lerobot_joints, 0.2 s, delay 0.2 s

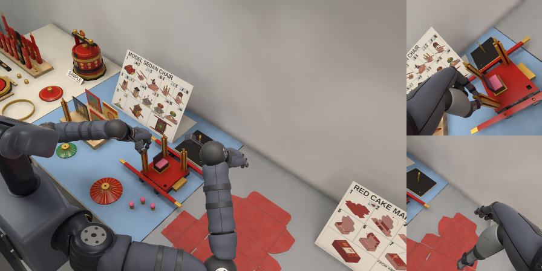R joints 74 59 -45 111 66 -95 40, 539 -300 372, 0 0 -100, 100 0 0, 96, tips 15 -12 123, 21 106 124, 4 106 125, -13 107 122, -28 104 102. L joints 49 29 -55 113 26 -95 58, 536 94 173, 0 0 -100, -100 1 0, 0, tips 15 -36 124, 16 -56 125, 6 -43 73, -10 -40 65, -22 -39 59. Torso joints 741. Camera -124 -688 1353, 55 41 -73, 64 -77 6
{"right_j1.pos": 73.7, "right_j2.pos": 59.1, "right_j3.pos": -45.2, "right_j4.pos": 110.7, "right_j5.pos": 65.7, "right_j6.pos": -94.8, "right_j7.pos": 40.3, "right_grip.pos": 100, "right_thumb_x.pos": 14.9, "right_thumb_y.pos": -12.0, "right_thumb_z.pos": 123.1, "right_index_x.pos": 21.1, "right_index_y.pos": 105.6, "right_index_z.pos": 124.2, "right_middle_x.pos": 3.9, "right_middle_y.pos": 106.3, "right_middle_z.pos": 125.3, "right_ring_x.pos": -12.5, "right_ring_y.pos": 106.7, "right_ring_z.pos": 121.6, "right_little_x.pos": -28.2, "right_little_y.pos": 104.4, "right_little_z.pos": 102.2, "left_j1.pos": 49.0, "left_j2.pos": 28.6, "left_j3.pos": -54.6, "left_j4.pos": 112.9, "left_j5.pos": 26.4, "left_j6.pos": -94.9, "left_j7.pos": 57.8, "left_grip.pos": 0, "left_thumb_x.pos": 15.5, "left_thumb_y.pos": -36.0, "left_thumb_z.pos": 123.7, "left_index_x.pos": 16.2, "left_index_y.pos": -55.5, "left_index_z.pos": 124.7, "left_middle_x.pos": 6.2, "left_middle_y.pos": -43.4, "left_middle_z.pos": 73.4, "left_ring_x.pos": -10.0, "left_ring_y.pos": -40.3, "left_ring_z.pos": 65.5, "left_little_x.pos": -21.5, "left_little_y.pos": -38.8, "left_little_z.pos": 58.7, "t1.pos": 741.2}

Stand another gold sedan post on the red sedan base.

{"right_j1.pos": 73.8, "right_j2.pos": 58.8, "right_j3.pos": -45.4, "right_j4.pos": 110.2, "right_j5.pos": 65.6, "right_j6.pos": -94.8, "right_j7.pos": 40.1, "right_grip.pos": 100, "right_thumb_x.pos": 14.9, "right_thumb_y.pos": -12.0, "right_thumb_z.pos": 123.1, "right_index_x.pos": 21.1, "right_index_y.pos": 105.6, "right_index_z.pos": 124.3, "right_middle_x.pos": 3.9, "right_middle_y.pos": 106.3, "right_middle_z.pos": 125.3, "right_ring_x.pos": -12.6, "right_ring_y.pos": 106.7, "right_ring_z.pos": 121.6, "right_little_x.pos": -28.2, "right_little_y.pos": 104.3, "right_little_z.pos": 102.2, "left_j1.pos": 47.8, "left_j2.pos": 28.8, "left_j3.pos": -55.2, "left_j4.pos": 112.0, "left_j5.pos": 25.5, "left_j6.pos": -93.3, "left_j7.pos": 57.7, "left_grip.pos": 0, "left_thumb_x.pos": 19.9, "left_thumb_y.pos": -68.9, "left_thumb_z.pos": 107.3, "left_index_x.pos": 23.2, "left_index_y.pos": -23.0, "left_index_z.pos": 106.1, "left_middle_x.pos": 6.2, "left_middle_y.pos": -43.5, "left_middle_z.pos": 68.9, "left_ring_x.pos": -10.0, "left_ring_y.pos": -40.2, "left_ring_z.pos": 60.2, "left_little_x.pos": -20.4, "left_little_y.pos": -40.0, "left_little_z.pos": 54.4, "t1.pos": 740.7}
